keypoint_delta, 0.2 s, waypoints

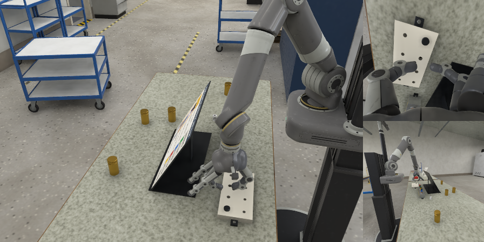R 143 780 793, 0 100 0, -100 0 0, 28, tips 0 -27 158, 30 125 157, 0 24 160, -30 124 157. Base. Camera 854, -1 54 84, 100 2 0

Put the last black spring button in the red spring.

R496510471500500495501500505t500500500i500500500m500500500r500500500 B500500500
